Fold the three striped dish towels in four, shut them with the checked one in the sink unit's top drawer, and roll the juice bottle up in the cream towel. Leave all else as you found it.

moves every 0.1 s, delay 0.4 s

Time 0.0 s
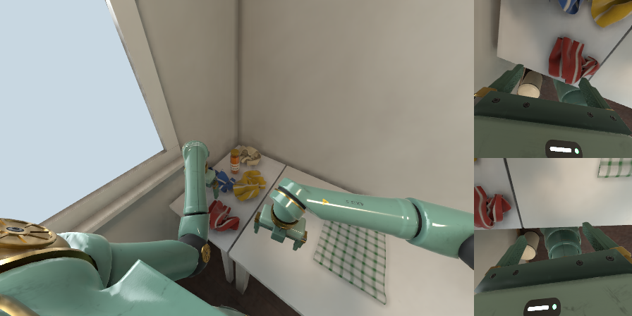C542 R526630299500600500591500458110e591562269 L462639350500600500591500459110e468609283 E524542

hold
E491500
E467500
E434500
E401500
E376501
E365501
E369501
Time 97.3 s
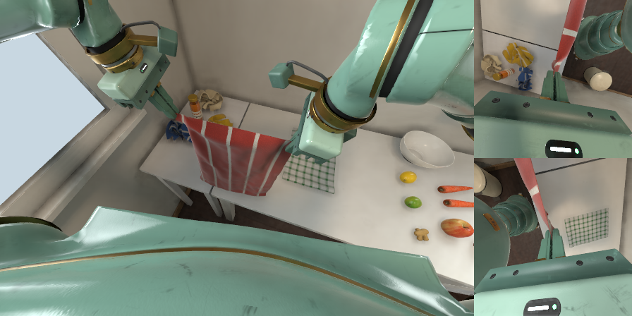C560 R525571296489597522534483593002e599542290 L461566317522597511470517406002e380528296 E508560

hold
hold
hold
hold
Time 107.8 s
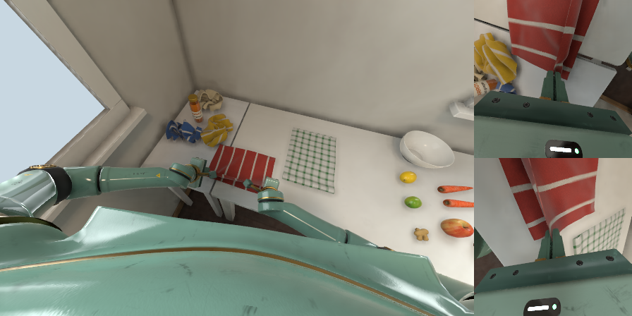C560 R528664308513583554529444578002e581608238 L463664329524583550474555421002e390585281 E508560

hold
R499499503 L497499501
R498499505500500500514 L495499502501499500514
R499499504
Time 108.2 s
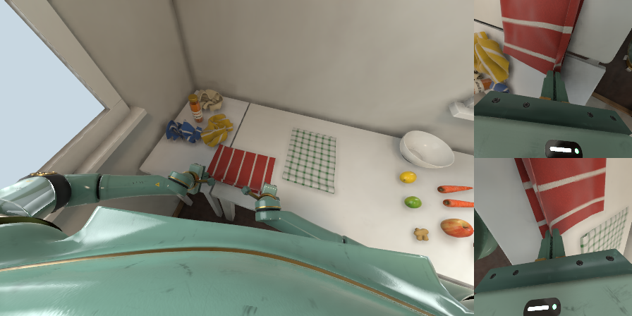C560 R527668305514582556528443577002e580609236 L462668325525582552475557422002e389586278 E508560

L499500501500500500500
hold
R499499499 L500499499
R497498493 L498498494
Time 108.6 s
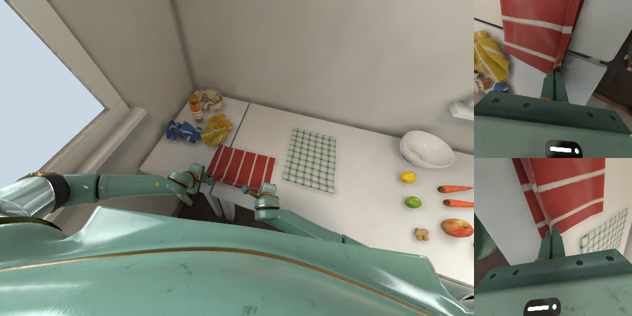C560 R527667306513582556528443577004e579609237 L461668326524582552475557422013e389586278 E508560

R495495487 L497496490
R495494483 L497495488
R496493484500501501509 L495493490499499500508
R506486488495504503500 L491486500494495501500
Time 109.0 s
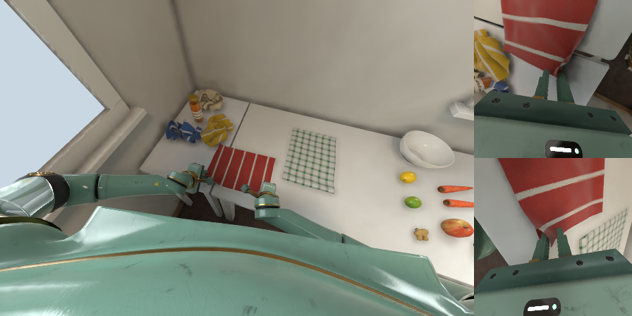C560 R527667306513582556528443577016e579609237 L461668326524582552475557422016e388586278 E508560

R517479493490509505508 L487479510489491502510
R522476495487511507500 L485474516486490503500
R522475496486511507509 L485473516484489503509
R522474495486511507500e498501495 L485473515484489503500
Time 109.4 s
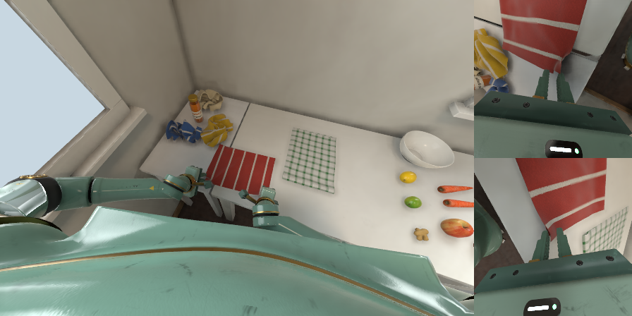C560 R525665300513582555529443577025e579610232 L459666322524582552476557421023e386585275 E508560

R522473495487511507508 L485473515485489502508
R522473496487512507500 L485472515485489502500
R520475496487511506500 L485474514485489503500
R512485497492506504500 L491484509491493502500
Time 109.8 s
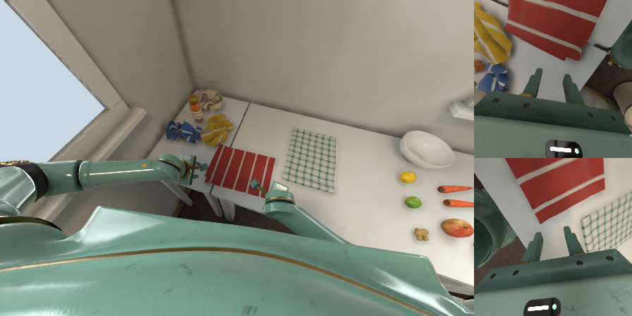C560 R533655297512591539545460580042e581610228 L453656327514591538486540410042e383577281 E508560

R504495499497502501500 L497493504
R501499499 L500498500499500500500
hold
hold
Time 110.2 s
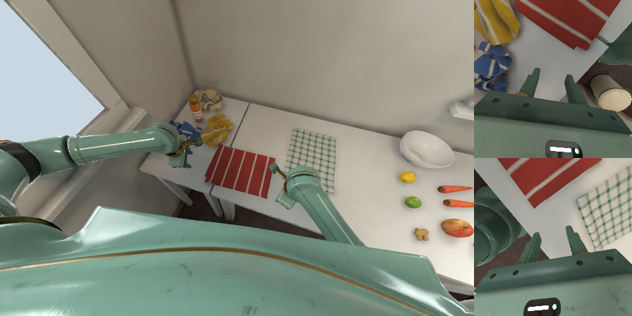C560 R542644295506598520561481577050e576611226 L446644333506598519500520402050e383569288 E508560

R497495510499508501500 L508495505499492500500
R495490521498516502500 L516490510498485500500
R494488525498519502500 L519488513497482499500
R494488525499518502497 L519489512497482499500
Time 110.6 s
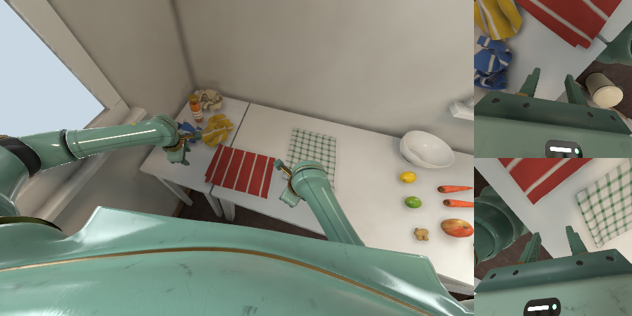C560 R544643295506598517562483577050e575611226 L446643334506598517502516401050e383568289 E508560

R494487524499518501500 L520488512497482499500
R495488522499517501500e469496523 L519488510498483500500
R497493513500510501500e498496518 L511493507499490500500
R499497505500504500500e527497514
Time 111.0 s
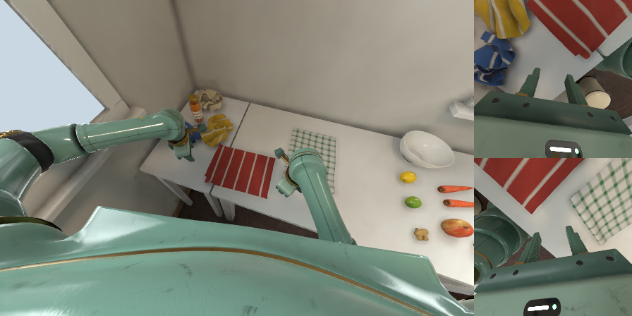C560 R542640302506599513575487564050e563613232 L451639337504599515519514403050e388569293 E508560

Re543496514 L501499499500499500500
Re548492516
R501500500e550487519
Re550482522
